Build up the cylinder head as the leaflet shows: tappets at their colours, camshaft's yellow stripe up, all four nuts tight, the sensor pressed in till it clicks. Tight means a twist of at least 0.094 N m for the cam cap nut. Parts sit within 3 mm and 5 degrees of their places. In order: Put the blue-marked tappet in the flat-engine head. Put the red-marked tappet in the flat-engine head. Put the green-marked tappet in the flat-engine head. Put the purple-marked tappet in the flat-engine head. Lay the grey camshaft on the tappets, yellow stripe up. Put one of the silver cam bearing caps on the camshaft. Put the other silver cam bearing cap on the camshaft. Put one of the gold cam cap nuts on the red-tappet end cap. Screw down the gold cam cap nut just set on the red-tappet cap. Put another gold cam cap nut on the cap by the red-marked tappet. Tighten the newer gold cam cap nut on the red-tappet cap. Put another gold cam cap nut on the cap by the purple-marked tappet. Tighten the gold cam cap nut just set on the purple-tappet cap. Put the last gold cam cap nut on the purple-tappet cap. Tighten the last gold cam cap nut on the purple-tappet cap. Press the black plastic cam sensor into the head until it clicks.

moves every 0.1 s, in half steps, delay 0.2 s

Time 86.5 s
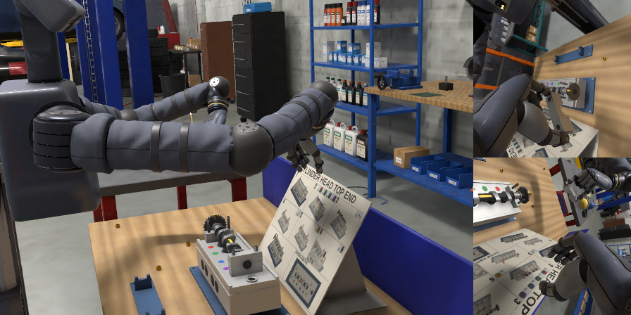C513 R540586587532592523435504576044t515517624i521576626m504576625r488577622l473578610e500552495 L482593641528594479560500580051t515498625i515408627m506455563r490457556l478458551e414569680

L495528420500540500500e544498478
L497536421500538500500e543500477
L497546421500538500500e546504471
L498556430500538500500
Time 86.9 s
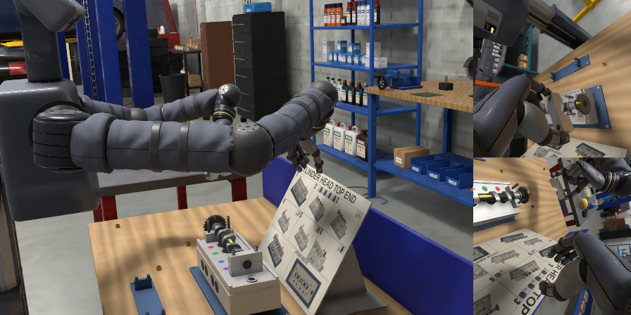C513 R540586587532592523435504576044t515517624i521576626m504576625r488577622l473578610e500552495 L482597626521594473579500561051t516498625i515408627m506455563r490457556l478458551e423568676

L498566443500536500500e538518465
L498566461500532500500e530508474
L500556480500524500500e522506480
L499536493500514500500
